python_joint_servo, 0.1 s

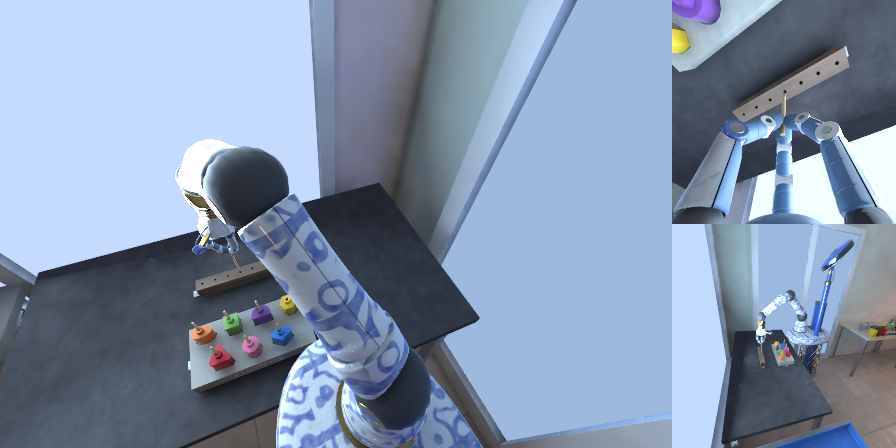R joints -24 39 -8 86 6 55 -10, 558 169 168, 0 0 -100, 91 41 0, 0, tips 0 -10 147, 7 4 146, -6 4 146. Torso joints 580. Base. Camera 10 116 802, 59 -30 -75, -45 -89 0
arm.servo_j([-0.421, 0.689, -0.141, 1.506, 0.113, 0.954, -0.180])
arm.gripper.move(0.000)
arm.move_thumb(0.000, -0.010, 0.147)
arm.move_index(0.007, 0.004, 0.146)
arm.move_middle(-0.006, 0.004, 0.146)
torso.move(0.580)
base.move(0.000, 0.000, 0.000)

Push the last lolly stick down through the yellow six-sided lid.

arm.servo_j([-0.424, 0.555, -0.148, 1.654, 0.098, 0.943, -0.187])
arm.move_thumb(0.000, -0.002, 0.143)
arm.move_index(-0.003, -0.003, 0.140)
arm.move_middle(0.004, -0.003, 0.140)
